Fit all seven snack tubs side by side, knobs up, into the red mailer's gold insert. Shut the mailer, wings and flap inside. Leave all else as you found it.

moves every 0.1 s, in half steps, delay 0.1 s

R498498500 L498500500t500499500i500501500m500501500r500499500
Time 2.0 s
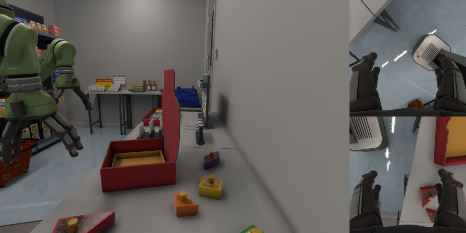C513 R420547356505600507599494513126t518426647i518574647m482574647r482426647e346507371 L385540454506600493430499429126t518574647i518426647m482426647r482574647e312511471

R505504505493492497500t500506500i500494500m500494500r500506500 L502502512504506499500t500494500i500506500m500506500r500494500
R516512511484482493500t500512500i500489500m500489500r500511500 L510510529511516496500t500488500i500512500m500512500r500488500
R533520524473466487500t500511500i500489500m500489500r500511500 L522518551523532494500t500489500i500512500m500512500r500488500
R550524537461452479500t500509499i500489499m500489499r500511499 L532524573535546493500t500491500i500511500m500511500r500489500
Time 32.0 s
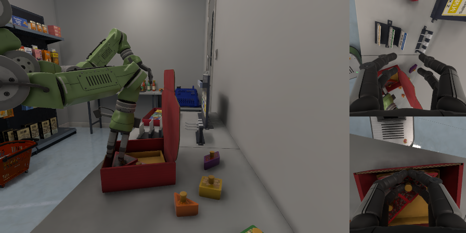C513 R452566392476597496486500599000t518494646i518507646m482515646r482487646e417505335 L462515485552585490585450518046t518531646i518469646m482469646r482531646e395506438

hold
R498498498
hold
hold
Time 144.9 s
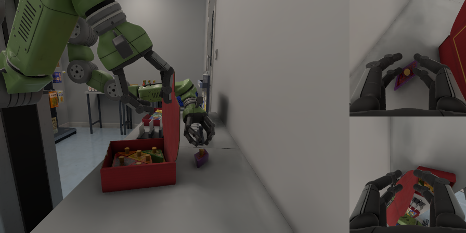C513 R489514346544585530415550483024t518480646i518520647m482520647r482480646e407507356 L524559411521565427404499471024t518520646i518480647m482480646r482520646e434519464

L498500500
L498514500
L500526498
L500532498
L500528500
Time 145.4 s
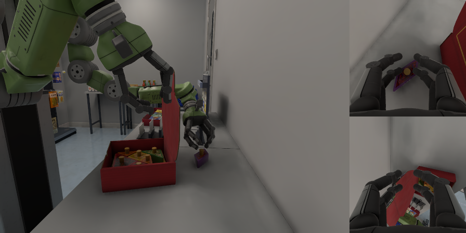C513 R489514346544585530415550483024t518480646i518520647m482520647r482480646e407507356 L524563411521565427404499471024t518520646i518480647m482480646r482520646e434520464

L498518502
L498504502
hold
hold
Lt500497500i500503500m500502500r500498500
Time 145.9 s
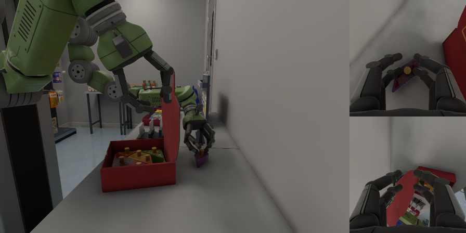C513 R489514346544585530415550483024t518480646i518520647m482520647r482480646e407507356 L524566411521565427404499471024t518520646i518480647m482480646r482520646e434520464

Lt500495500i500505500m500504500r500496500
Lr500496500
Lt500495500i500505500m500504500r500496500
Lt500495500i500505500m500504500r500496500
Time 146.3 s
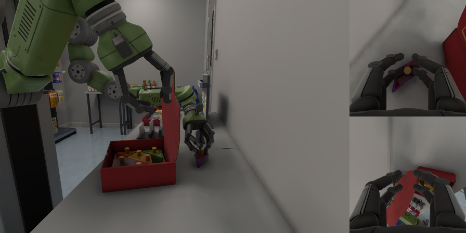C513 R489514346544585530415550483024t518480646i518520647m482520647r482480646e407507356 L524566411521565427404499471015t518515646i518485647m482483646r482517646e434520464

Lt500495500i500505500m500504500r500496500
Lt500495500i500505500m500499500r500501500
Lt500495500i500505500m500499500r500501500
Lt500495500i500505500
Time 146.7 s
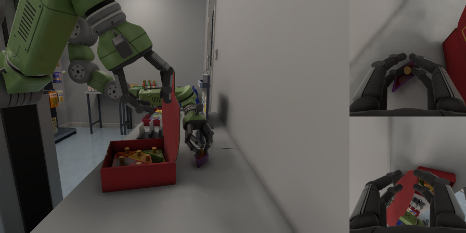C513 R489514346544585530415550483024t518480646i518520647m482520647r482480646e407507356 L524566411521565427404499471003t518509647i518490647m482484647r482516647e434520464

Lt500496500i500505500
Lt500497499i500505498m500507498r500493498
Lt500498500i500503500m500503500r500497500
L498496500t500499500i500502499m500501500r500499500
L507482503t500496498i500507497m500505498r500495498
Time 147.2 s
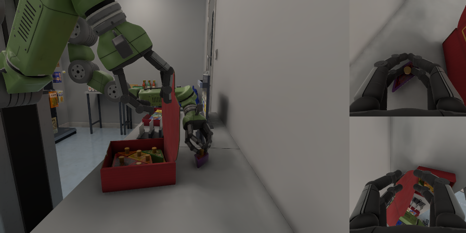C513 R489514346544585530415550483024t518480646i518520647m482520647r482480646e407507356 L524566411521565427404499471000t518506647i518493647m482485647r482515647e434520464

L520468506m500505498
L549468513t500495498i500508497m500506498r500494498
L577478519
L590486523500490500500
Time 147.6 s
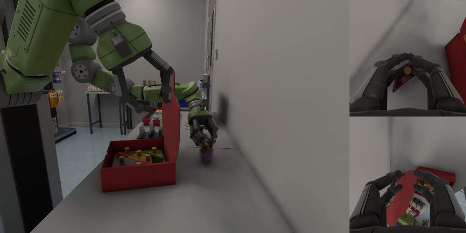C513 R489514346544585530415550483024t518480646i518520647m482520647r482480646e407507356 L532561413521565427404499471000t518506647i518494647m482485646r482515646e439517464

L588494523502478500500i500507497
L573506520502468500500
L558512515500466498500t500496498i500506497
L535524509500474498500
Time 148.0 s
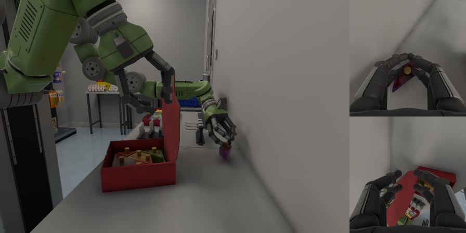C513 R490514346544585530415550483024t518480646i518520647m482520647r482480646e407507356 L550562417532566432410499457000t518506647i518494647m482485647r482515647e452510465

L517526505502484498500
L504520501502492500500
hold
Lt500497498
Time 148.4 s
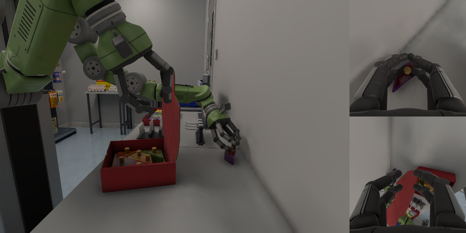C513 R489514346544585530415550483024t518480646i518520647m482520647r482480646e407507356 L554566418539566435415499448000t518506647i518494647m482485647r482515647e453511464

Li500505497
hold
Li500505498
Li500505498
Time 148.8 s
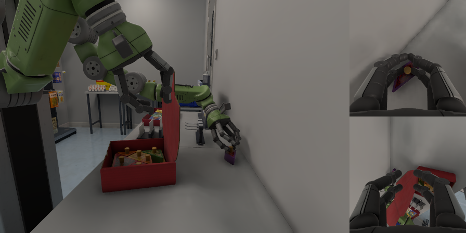C513 R489514346544585530415550483024t518480646i518520647m482520647r482480646e407507356 L554566418539566436415499448000t518506646i518493646m482485647r482515647e453511464

Lt500502499i500500499m500503499r500497499
Lt500510500i500491500m500498500r500502500
Lt500515500i500485500m500495500r500505500
Li500486501m500495500r500505500
hold
Li500497500
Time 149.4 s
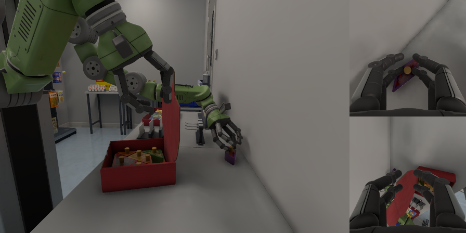C513 R489514346544585530415550483024t518480646i518520647m482520647r482480646e407507356 L554566418539566436415499448021t518519646i518482646m482482647r482518647e453511464

hold
L498496500t500499500
L498478500
L498458502500498498500i500501500e496500501
L505450505e502496502
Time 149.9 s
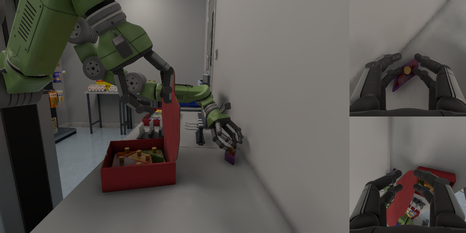C513 R489514346544585530415550483024t518480646i518520647m482520647r482480646e407507356 L554566418539566436415499448026t518521646i518479646m482480647r482520647e453511464

L509460504
L502484502
L489510498
L487514496
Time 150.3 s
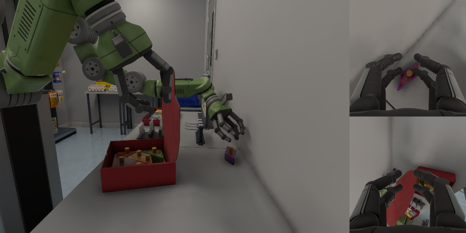C513 R489514346544585530415550483024t518480646i518520647m482520647r482480646e407508356 L555557419540565436415500447025t518520646i518480646m482480647r482520647e453510464

hold
hold
L496500501
L498502500e502490500
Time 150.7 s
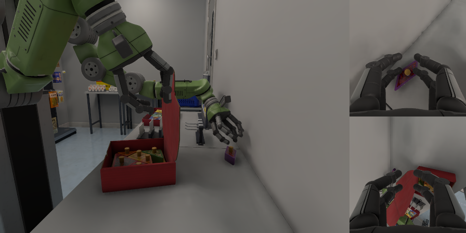C513 R489514346544585530415550483024t518480646i518520647m482520647r482480646e407508356 L554559418540565436415500447024t518520646i518480646m482480647r482520647e452512464

L498514500
L498526498
L498536498
L498530500
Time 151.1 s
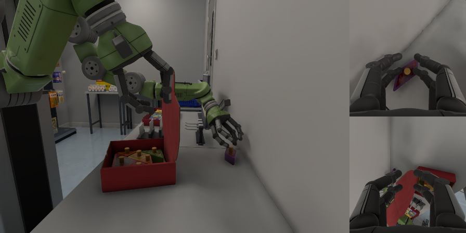C513 R489514346544585530415550483024t518480646i518520647m482520647r482480646e407507356 L554563418540565436415500447024t518520646i518480646m482480647r482520647e452511464

L498516500
hold
L498498500
hold
Lt500498500i500502500m500503500r500497500
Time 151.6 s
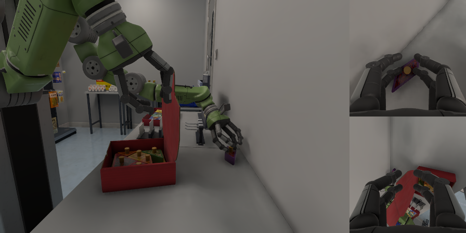C513 R489514346544585530415550483024t518480646i518520647m482520647r482480646e407507356 L554567418540565436415500447024t518520646i518480646m482480647r482520647e453512464

Lt500496500i500505500m500505500r500494500
Lm500505500
Lt500496500i500505500m500505500r500494500
Lt500496501i500505500m500505500r500494500
Lt500496501i500505500m500505500r500494500
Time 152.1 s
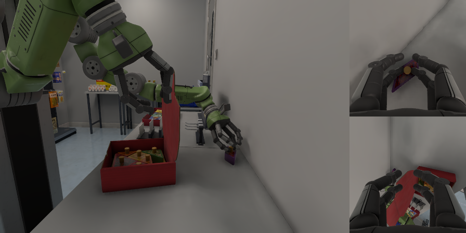C513 R489514346544585530415550483024t518480646i518520647m482520647r482480646e407507356 L554567418540565436415500447016t518516646i518485646m482484647r482515647e453512464

Lt500496500i500505500m500501499r500499499
Lt500494500i500505500m500500499r500500499
Lt500494500i500505500
Lt500495500i500505500
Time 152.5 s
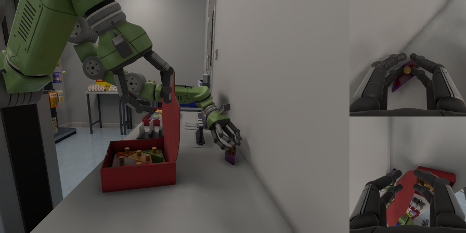C513 R489514346544585530415550483024t518480646i518520647m482520647r482480646e407507356 L554567418540565436415500447005t518511647i518490647m482485647r482514647e453512464

Lt500499499i500501499m500502499r500497499
Lt500497497i500505497m500508497r500492497
L496494501t500495497i500507496m500510497r500490496
L490482500
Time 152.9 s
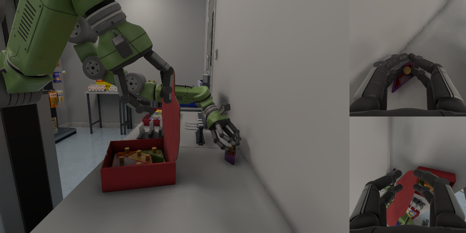C513 R489514346544585530415550483024t518480646i518520647m482520647r482480646e407507356 L554567418540565436415500447000t518507646i518494646m482485646r482513647e453512464

L479468496t500498500i500503499m500505499r500494498
L453466489
L425472482500502498500m500505498
L408484480500514500500t500498499
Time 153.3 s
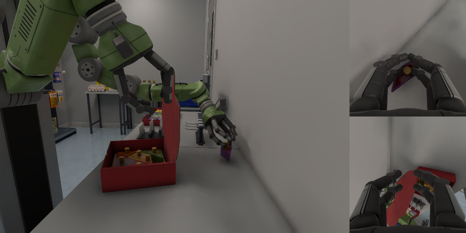C513 R490514346544585530415550483024t518480646i518520647m482520647r482480646e407507356 L547562417540565436415500447000t518507646i518494646m482485647r482513646e447514464

L408494480500526500500
L417508482498534500500
L430520486498534500500
L453528491500524500500
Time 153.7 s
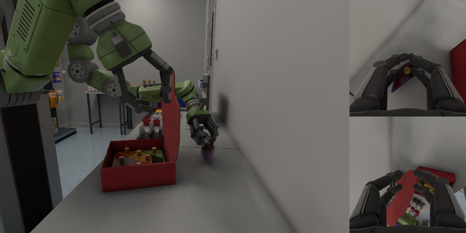C513 R489514346544585530415550483024t518480646i518520647m482520647r482480646e407507356 L529561412529565430407501463000t518507646i518494646m482485647r482513647e434519464

L475530495500514500500
L487520498500508502500
hold
hold
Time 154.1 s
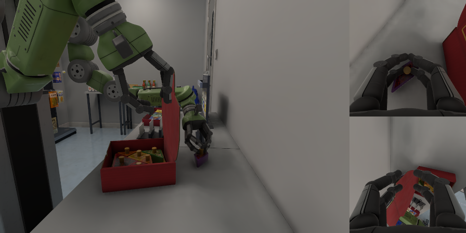C513 R489514346544585530415550483024t518480646i518520647m482520647r482480646e407507356 L524566411522566428404500472000t518507646i518494646m482485647r482513647e433520464

hold
Li500503499r500495498
Lt500502500i500499500m500503499r500498499
Lt500508501i500492501m500498500r500503500
Lt500512501i500487501m500495500r500506500
Lt500511501m500494500r500507500
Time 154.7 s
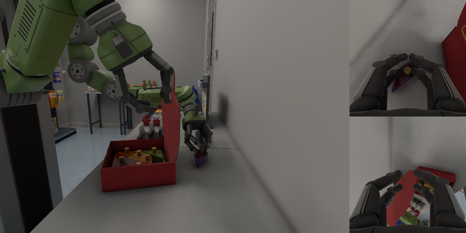C513 R489514346544585530415550483024t518480646i518520647m482520647r482480646e407507356 L524567411521566428404500472005t518511647i518490646m482485647r482515647e434520464

Lt500506500i500492500
Lm500498500r500503500
hold
L498496500
L498478500r500499500
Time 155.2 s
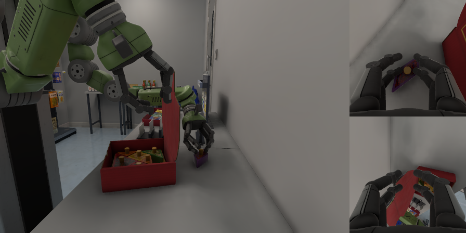C513 R489514346544585530415550483024t518480646i518520647m482520647r482480646e407507356 L524566411522566428404500472024t518520647i518480647m482480647r482521647e434520464

L496460503
L493452507498500498500
L492458510496500499500
L498484502498500500500
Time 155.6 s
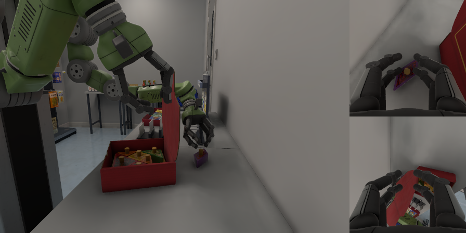C513 R489514346544585530415550483024t518480646i518520647m482520647r482480646e407507356 L524561412522566428404500472024t518520647i518480647m482480647r482520647e433519465

L505508493502500502500
L507514493
hold
hold
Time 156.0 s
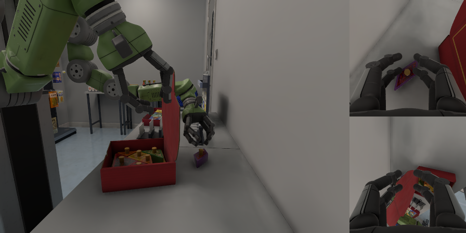C513 R489514346544585530415550483024t518480646i518520647m482520647r482480646e407507356 L524559411522565428404500471024t518520647i518480647m482480647r482520647e434518464

L496498501
hold
hold
L498512500
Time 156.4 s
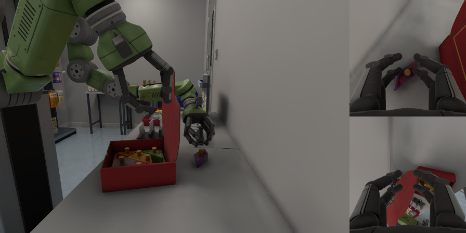C513 R489514346544585530415550483024t518480646i518520647m482520647r482480646e407507356 L524560411522565428404500471024t518520647i518480647m482480647r482520647e433518464

L496526501
L496532501
L498528500
L498516500
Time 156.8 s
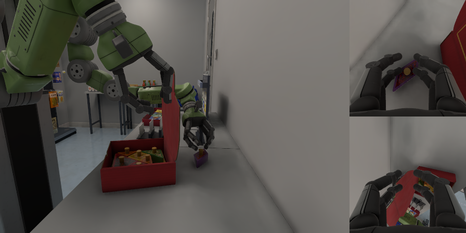C513 R489514346544585530415550483024t518480646i518520647m482520647r482480646e407507356 L524563411522565428404500471024t518520647i518480647m482480647r482520647e433519464

hold
hold
Lt500497500i500503500m500503500r500497500
L498500502t500494500i500505500m500505500r500495500
Lm500505500r500495500
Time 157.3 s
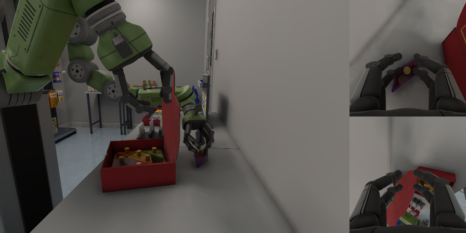C513 R489514346544585530415550483024t518480646i518520647m482520647r482480646e407507356 L524566411522565428404500471023t518519647i518480646m482480647r482519647e433520464

Lt500494500i500505500m500505500r500495500
Lt500494500i500505500m500505500r500495500
Lt500495500i500505500m500501500r500498500
Lt500494500i500505500r500500499
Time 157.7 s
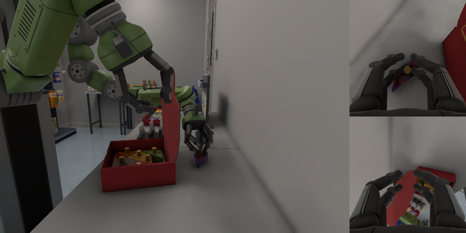C513 R489514346544585530415550483024t518480646i518520647m482520647r482480646e407507356 L524566411522565428404500471010t518511647i518486647m482485647r482515647e433520464

Lt500494500i500505500r500500499
L498498500t500496500i500505500
Li500505500
L500494500t500498499i500503499m500504499r500497499
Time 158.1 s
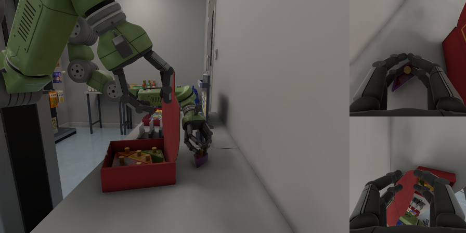C513 R489514346544585530415550483024t518480646i518520647m482520647r482480646e407507356 L524566411522565428404500471000t518505647i518491647m482484647r482515647e433520464

L507482503t500494497i500507496m500509497r500492497
L520468506t500495498i500505497m500507498r500494498
L551466512t500496498
L579476519500498500500m500505498
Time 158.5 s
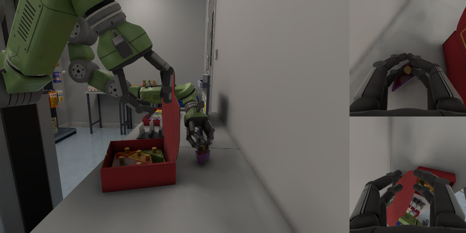C513 R489514346544585530415550483024t518480646i518520647m482520647r482480646e407507356 L527562412522565428404500471000t518504647i518492646m482486647r482514646e435519464

L592488522500488500500
L588496523500476500500
L573504520500470500500i500504498
L558512515500468498500t500497498
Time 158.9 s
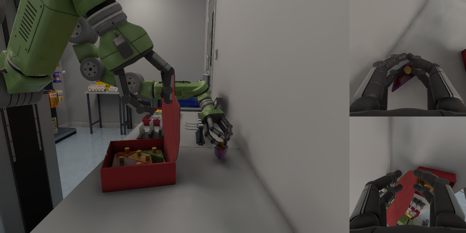C513 R490514346544585530415550483024t518480646i518520647m482520647r482480646e407507356 L546561416529565430408499462000t518504647i518492646m482486647r482514646e450511465

L536524509502472498500
L517528505502482498500
L505520503500490500500
L500508502500496500500t500498499
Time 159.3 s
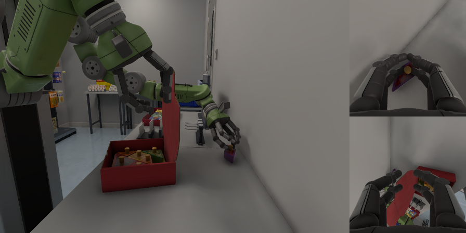C513 R489514346544585530415550483024t518480646i518520647m482520647r482480646e407507356 L553566418540565435415500448000t518504646i518492646m482486647r482514646e453511464

hold
hold
hold
Li500503499
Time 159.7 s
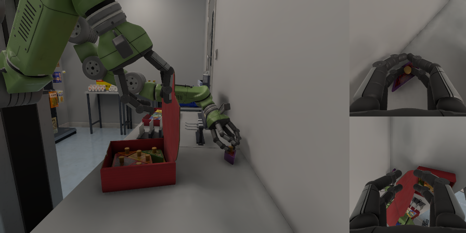C513 R489514346544585530415550483024t518480646i518520647m482520647r482480646e407507356 L554566418540565436415500447000t518505646i518492646m482486647r482514646e452511464

Lt500502500i500499499m500502499r500498499
Lt500510500i500492500m500497499r500502499
Lt500515500i500488500m500494500r500505500
Lt500513500i500489501r500505500
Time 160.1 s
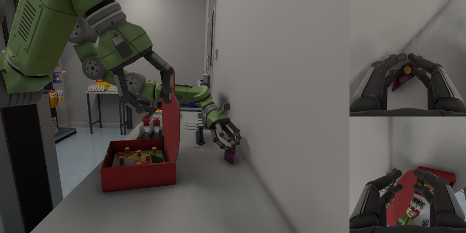C513 R489514346544585530415550483024t518480646i518520647m482520647r482480646e407507356 L554566418540565436415500447006t518510646i518488646m482485646r482516646e452511464

Lm500496501r500505501
Lm500498500r500502500
Li500499500r500501500
L498496500
L498480500
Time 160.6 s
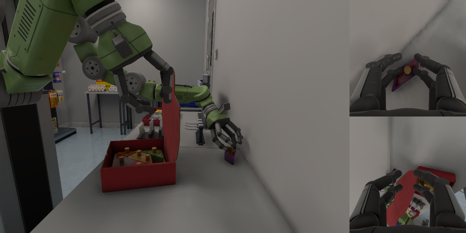C513 R489514346544585530415550483024t518480646i518520647m482520647r482480646e407507356 L554566418540565436415500447025t518520646i518480647m482480647r482520646e452511464

L498462500
L504454497
L507456496
L500480500
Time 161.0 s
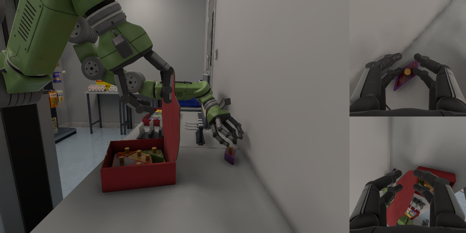C513 R489514346544585530415550483024t518480646i518520647m482520647r482480646e407507356 L554560418540565436415500447025t518520646i518480646m482480646r482520646e452510464

L493506504
L491512506
hold
hold
